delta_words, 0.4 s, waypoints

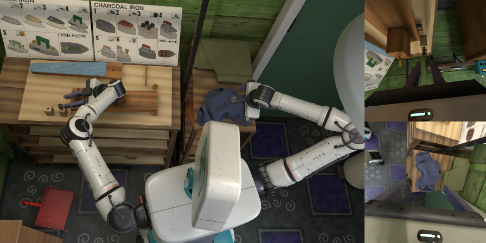R 365 1153 606, -3 94 34, 4 -34 94, 128. L -359 1277 647, -85 52 1, 3 6 -100, 32. Base. Camera 1425, 10 91 41, 99 -11 0

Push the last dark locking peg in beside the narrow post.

R right 0 L left 34 down 39 away 2 tipnear 3 cw 1 tipleft 1 B500500500
